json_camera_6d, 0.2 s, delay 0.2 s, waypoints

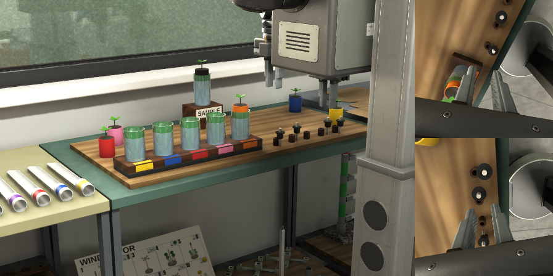R 348 -101 1739, 1 96 28, 64 21 -74, 23. L 181 -150 1636, 1 96 28, 68 20 -71, 23. Base. Camera 518, -1 -96 -29
{"right": {"position": [0.348, -0.101, 1.739], "rotation": [0.770, -0.189, 0.610, 0.638, 0.213, -0.740], "gripper": 0.023}, "left": {"position": [0.181, -0.150, 1.636], "rotation": [0.735, -0.195, 0.649, 0.677, 0.197, -0.709], "gripper": 0.023}, "base": [0.000, 0.000, 0.000]}

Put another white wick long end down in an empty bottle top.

{"right": {"position": [0.393, -0.089, 1.764], "rotation": [0.781, -0.185, 0.597, 0.625, 0.216, -0.750], "gripper": 0.023}, "left": {"position": [0.247, -0.106, 1.687], "rotation": [0.727, -0.206, 0.655, 0.686, 0.204, -0.698], "gripper": 0.023}, "base": [0.000, 0.000, 0.000]}
